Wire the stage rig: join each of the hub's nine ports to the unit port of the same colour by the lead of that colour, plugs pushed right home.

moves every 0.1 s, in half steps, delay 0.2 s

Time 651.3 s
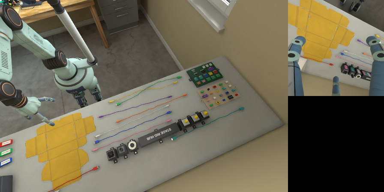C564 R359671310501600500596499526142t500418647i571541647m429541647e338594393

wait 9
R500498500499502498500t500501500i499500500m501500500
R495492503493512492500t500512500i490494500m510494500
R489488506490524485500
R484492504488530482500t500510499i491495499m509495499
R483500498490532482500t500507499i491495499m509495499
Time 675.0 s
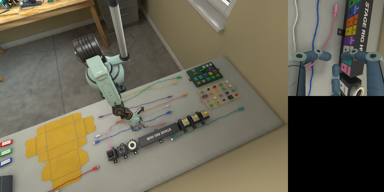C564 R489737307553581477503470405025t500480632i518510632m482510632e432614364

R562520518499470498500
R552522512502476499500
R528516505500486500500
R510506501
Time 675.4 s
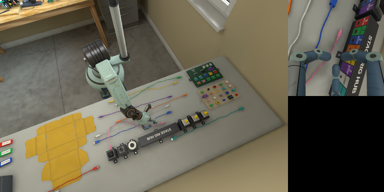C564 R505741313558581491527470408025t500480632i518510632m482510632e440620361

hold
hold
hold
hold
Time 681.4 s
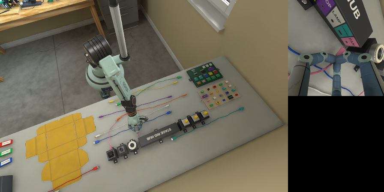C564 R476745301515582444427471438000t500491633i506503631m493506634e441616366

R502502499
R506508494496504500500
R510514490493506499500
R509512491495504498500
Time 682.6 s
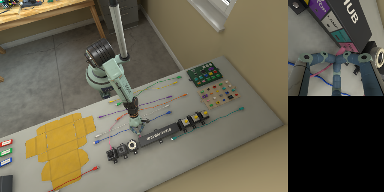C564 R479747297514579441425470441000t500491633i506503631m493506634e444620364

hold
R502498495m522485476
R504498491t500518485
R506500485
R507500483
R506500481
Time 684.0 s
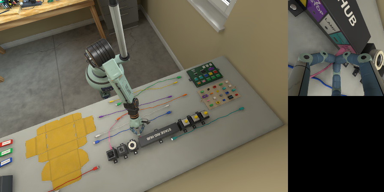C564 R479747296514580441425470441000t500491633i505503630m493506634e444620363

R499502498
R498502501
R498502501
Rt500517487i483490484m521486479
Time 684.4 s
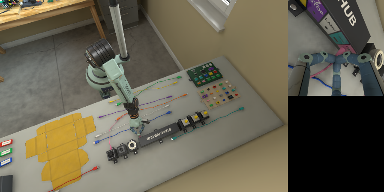C564 R479747296514579441425470441000t500491633i505503631m493506634e444620363

Rt500517486i482490483m522485477
Rt500518485i481489482m523485476
Rm522485476
Rt500513489i487493488m517488483
R500500500t500503496i498499497m504495493
Rt500495499i506504501m495501498
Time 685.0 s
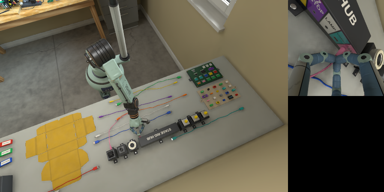C564 R479747296514579441425470441000t500491634i505503631m493506634e444620363

Rt500494499i508505502m493501499
Rt500494500m493502500
Rt500497500i503502501m497501500
Rt500499500
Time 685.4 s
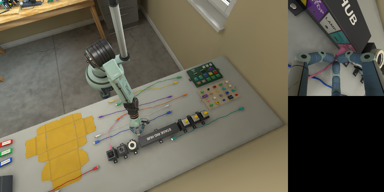C564 R479747296514579441425470441010t500486632i511506632m489507632e444620363

Rt500501500
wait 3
R504480516500494500500t500494500i505503500m495503500
R508462532500486500500
R513462541500476500500
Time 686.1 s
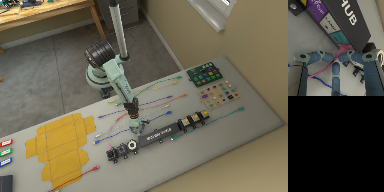C564 R479747296514579441425470441013t500486632i513507632m487507632e444620363

R520472541500468500500
R525482541503462501500
R527486540503462501500
R528488539502462499500
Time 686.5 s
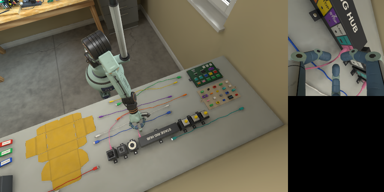C564 R482739304524579444436469430024t500480632i517510632m482510632e440613370

R531490540502462499500
R531492540502462499500
R533494539500462500500
R533496539500462500500
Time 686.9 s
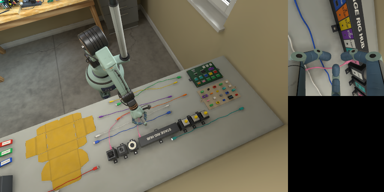C564 R489737313538580453458470414025t500479632i517510632m482510632e437610373

R535498538502460499500
R535500538503460501500
R533500539501462502500
R533502539500462500500
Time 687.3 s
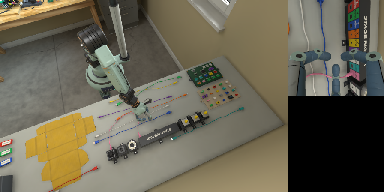C564 R496735321550580466484470406025t500479632i517510632m482510632e437609374

R535504538502462499500
R536504537502460499500
R535504535500460500500
R535506535501462502500
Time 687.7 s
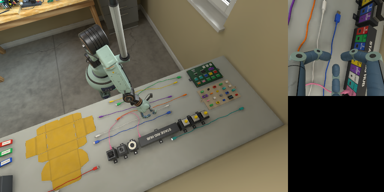C564 R504736330557580481511470405025t500479632i517510632m482510632e438610373

R535510535501462502500
R536512533500462500500
R538514532502462499500
R536518528502462499500
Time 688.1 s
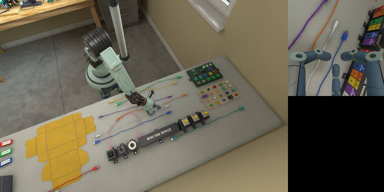C564 R512737338559581498538470412025t500479632i517510632m482510632e442613372

R533522523500464500500
R521516514500478500500
R506504503500492500500
hold
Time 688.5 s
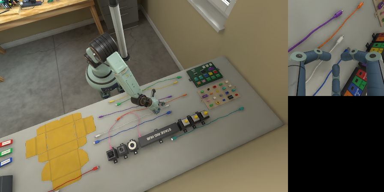C564 R520741345557581515561471426025t500479632i517510632m482510632e448618369

hold
R523516504500494500500
R542532509500488500500
R543540508500486500500
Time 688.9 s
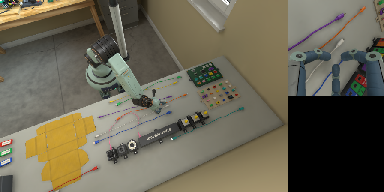C564 R520741345556581517563471428025t500479632i517510632m482510632e449619368

R533538507500488500500
R522532506500492500500
R515526506499496498500
R508516502
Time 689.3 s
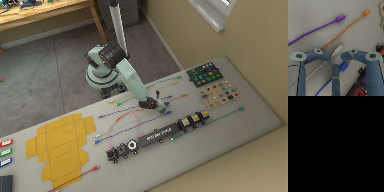C564 R529749347554581522570471435025t500479632i517510632m482510632e456627365

hold
R502504499500500500500
hold
Rt500499501
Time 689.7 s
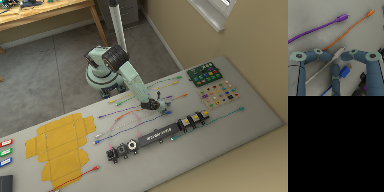C564 R531753348554581523571470436025t500480632i517510632m482510632e458630364

Rt500505501i496498500m504498500
R501506502
R501508502t500505500i496498500m504498500
R503508501t500505500i496498500m504498500
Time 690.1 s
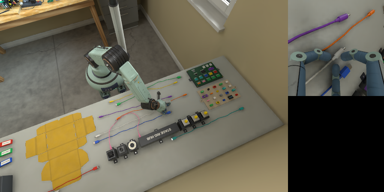C564 R531753348554581523571471436023t500480632i517510632m483510632e459630364

R504508500i496497500m504498500
Rt500504500i496497500m504497500
R504508498t500504500i496497500m504497500
Rt500504500i499500500m504497500
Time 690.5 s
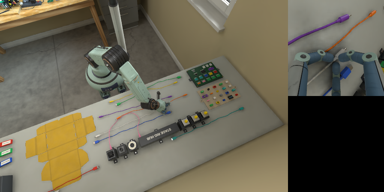C564 R530753348554581523571471436012t500486632i512507633m488508632e459630364

Rt500504500i500501500m504497500
Rt500501499i497499499m502499499
Rt500504498i494496497m505497496
Rt500504497i493495496m506496495
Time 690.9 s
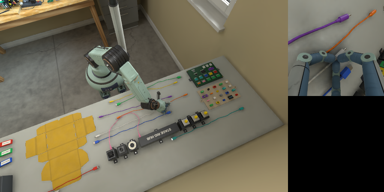C564 R530753348554581523571471436006t500490633i510506632m492505633e459631364

R502504499t500505497i493495496
R502496499t500505497i495497497m507495494
R502484499t500506497i495498498
R502468499t500506496i495497497m508494493
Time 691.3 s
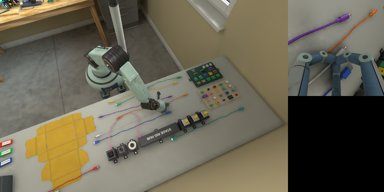C564 R530753348554581523571471436001t500490632i506503630m492506633e459631364

R500462500t500507495i494497496m509493492
R498474501t500508495i493496495m510493492
Rm511492491
Rt500509494i492495494
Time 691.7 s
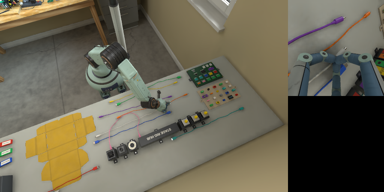C564 R531748348554581523571470436001t500491632i506503630m492506633e457627366

R502500499i491495494m512491490
Rt500510493i490495493m513491489
Ri490494492m514491488
Rt500511492i489494491m515490487
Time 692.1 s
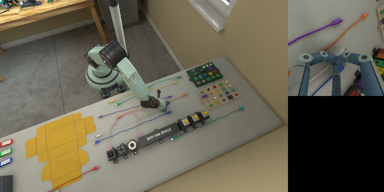C564 R531747348554581523571470436001t500491633i505503630m492506633e456626366

R496490497
R490470494t500512491i488493490m516489485
R482460487500508500500
R476464481500522500500
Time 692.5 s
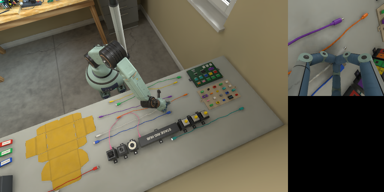C564 R531746348554581523571470436000t500491633i505503630m493506633e456626366

R471474480501532502500
R467480477501536502500
R468486474500538500500
R468488474498538501500
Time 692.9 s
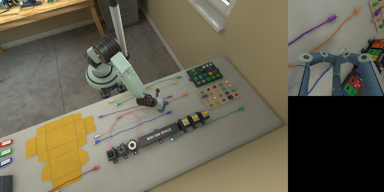C564 R526738344557581515561471427000t500491633i505503630m493506633e450619369

R466492475498538501500
R465494474500536500500
R466496471500538500500
R468498472500538500500
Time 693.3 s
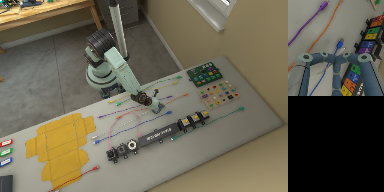C564 R518736338559581498538470412000t500491633i505503630m493506633e445613373

R469498473498538501500
R468498472498536501500
R469502473501536502500
R474502473500534500500
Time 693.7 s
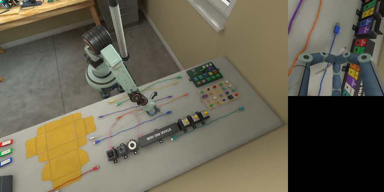C564 R511735331556581482512470405000t500491633i505503630m493506633e441611374

R475502475500532500500
R475502475498530501500
R477504474498528501500
R478506476500528500500
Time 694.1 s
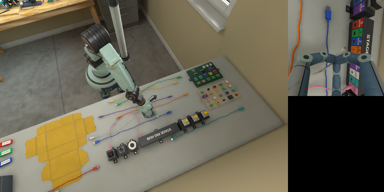C564 R504736326549581469488471405000t500491633i505503630m493506633e441610375

R478506476500530500500
R477508474498532501500
R475510471499532503500
R474514469501536502500
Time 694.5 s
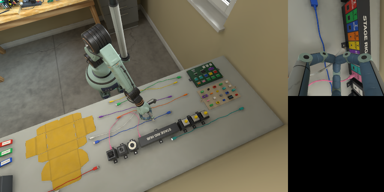C564 R499737320542581460468471410000t500491633i505503630m493506633e441610375

R477518467500538500500
R480520468500538500500
R483524468500538500500
R492528468498538501500
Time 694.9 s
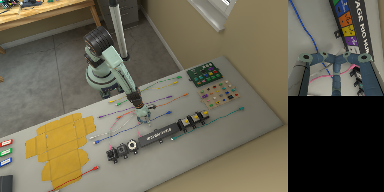C564 R494739313530582451447471421000t500491633i505503630m493506633e443613373

R496524477499530503500
R499512489
R499502498500504500500
hold
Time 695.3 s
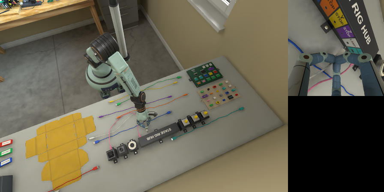C564 R491745307515582445428471437000t500491633i505503630m493506633e449618370

hold
hold
hold
hold
hold
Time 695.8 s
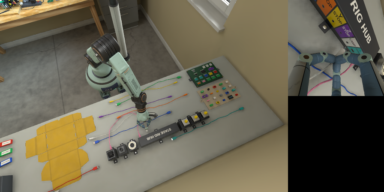C564 R491745307514582445427471438000t500491633i505503630m493506633e449618369

R503506494496498497500
R508510486494496497500
R508508489
R504502491
R504500491
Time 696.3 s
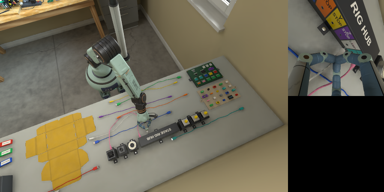C564 R492747305516580443428470438000t500491633i505503630m493506633e450620368

R504500491
R502500492
R504500491t500514490i486492488m517488483
Rt500515488i484491486m519487481
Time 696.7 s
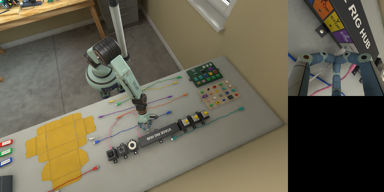C564 R493747303516580443428470438000t500491633i505503630m493506633e450621367

R502500492t500517487i483490484m521486479
Rt500517486i482490483m522486477
hold
hold
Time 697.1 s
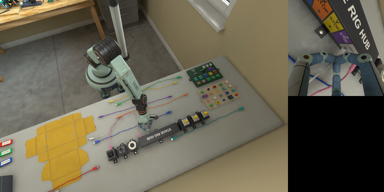C564 R493747303516580443428470437000t500491633i505503630m492506633e451621367

hold
hold
hold
R502500492
R505500488
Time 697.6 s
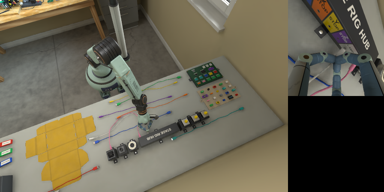C564 R493747303516580443428470438000t500491633i505503630m493507633e450621367

R506500485
R505500484
R506500485
hold
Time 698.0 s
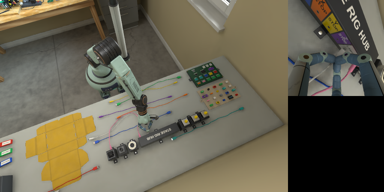C564 R494747302516580443428470437000t500491633i504503630m492507634e451621367

hold
R503500489
hold
hold
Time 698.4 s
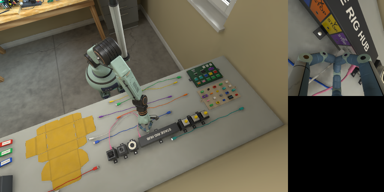C564 R494747302516580443428470437000t500491633i503503629m492507634e451622367

hold
hold
R504500486
R507500483
R507500483
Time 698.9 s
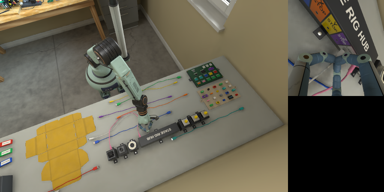C564 R494747302516580443428470437000t500491633i503503629m492507634e451622367

R507500483
hold
hold
hold
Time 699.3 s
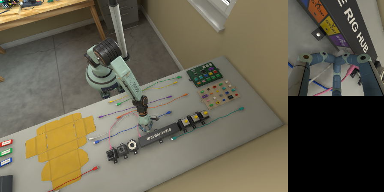C564 R494747301516580443428470437000t500491633i503503629m492507634e451622366

R503500489
R500500496
R500502500
R499502503t500518486
hold
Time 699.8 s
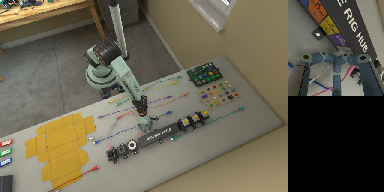C564 R494747301516580443428470438000t500491633i503503629m492507634e451622366

hold
R498500501i484490484m522484476
Rt500512490i489493489m517487482
Rt500503496i500499498m505494492
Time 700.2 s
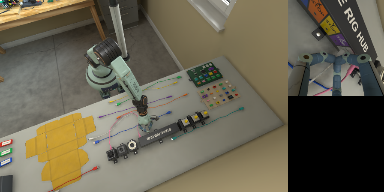C564 R494747301517580443428470438000t500491633i503503630m493508634e451622366

R500500500t500495500i508504503m496499498
Rt500495500i509505503m495500499
Rm495500500
Ri506504502
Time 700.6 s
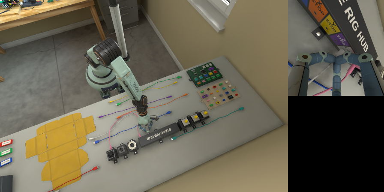C564 R494747301516580443428470438004t500488632i507504630m491507632e451622366

Ri503501501
hold
Ri503501502
hold
Ri504502502
Ri504502502
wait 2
R502480517500494500500t500494500i511506502m495503500
R504462537500488500500i512506502
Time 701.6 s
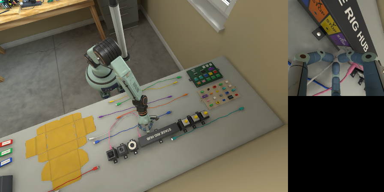C564 R494747301517580442428470438012t500486633i511507632m487507633e451622366

R508464548502478499500i506503501
R514476550503470501500i499500499
R518482549501466502500
R519484551500464500500i497499499
